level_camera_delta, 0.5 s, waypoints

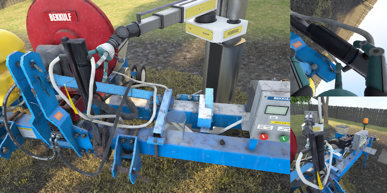R -291 463 906, -52 32 -79, -19 -95 -26, 126, tips 0 -112 126, 44 25 147, -44 25 147. Camera 925, -5 58 81, 100 9 0

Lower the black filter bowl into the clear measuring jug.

R486497482500498502500t500500500i500500500m500500500
